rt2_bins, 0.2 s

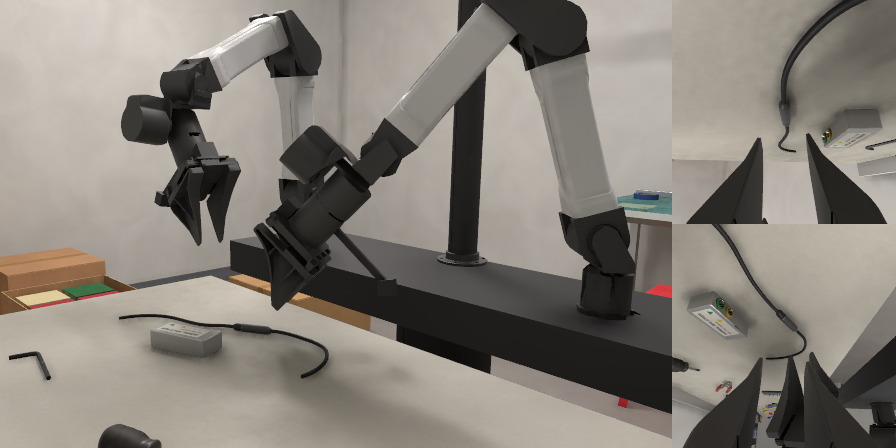R 362 -189 926, 3 63 -78, -100 8 2, 34. L 335 -34 855, 35 -60 -72, 86 52 -1, 35. Camera 844 609 1100, -68 -72 -16, -73 69 1

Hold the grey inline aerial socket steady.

0 137 134 127 122 107 157 141 131 124 124 130 127 126 136
